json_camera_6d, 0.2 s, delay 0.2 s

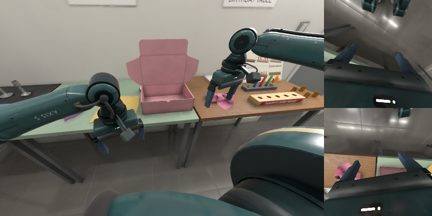R 233 -31 442, 0 78 63, -91 27 -33, 110. L -127 121 371, 0 78 63, -91 27 -33, 110. Base. Head -25 39. Camera 1243, 0 -78 -63
{"right": {"position": [0.233, -0.031, 0.442], "rotation": [0.424, 0.572, -0.702, -0.906, 0.267, -0.329], "gripper": 0.110}, "left": {"position": [-0.127, 0.121, 0.371], "rotation": [0.425, 0.571, -0.702, -0.905, 0.268, -0.330], "gripper": 0.110}, "base": [0.000, 0.000, 0.000], "head": [-0.438, 0.683]}

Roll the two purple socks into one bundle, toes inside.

{"right": {"position": [0.233, -0.031, 0.442], "rotation": [0.424, 0.572, -0.703, -0.906, 0.268, -0.329], "gripper": 0.110}, "left": {"position": [-0.127, 0.121, 0.372], "rotation": [0.425, 0.571, -0.703, -0.905, 0.268, -0.330], "gripper": 0.110}, "base": [0.035, 0.045, -0.030], "head": [-0.438, 0.683]}
